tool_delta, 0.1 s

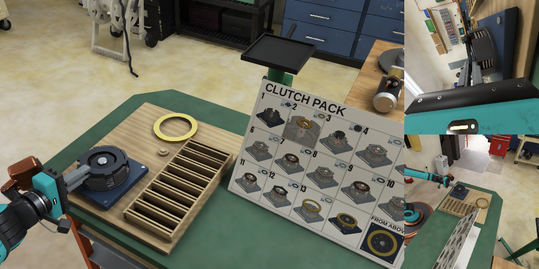R -294 641 602, 54 14 83, -7 99 -12, 6. Base. Camera 1629, -1 65 76, 100 1 0

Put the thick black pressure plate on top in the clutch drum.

R500500500500499501515
